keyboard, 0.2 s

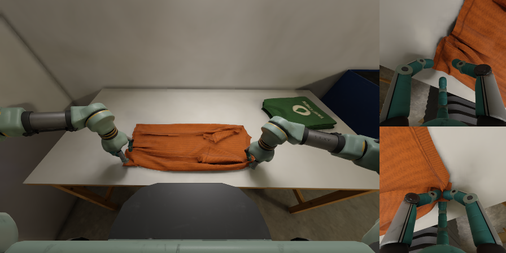R 292 565 279, 0 100 0, 50 0 -86, 5, tips 0 -12 144, 8 3 142, -10 5 143. L -299 529 301, 0 100 0, 49 0 87, 43, tips 0 29 147, 25 -14 146, -25 -15 146. Base. Head 0 48. Camera 1388, 0 74 67, 100 0 0

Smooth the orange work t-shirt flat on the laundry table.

R> z3 L> a3 r3 s14
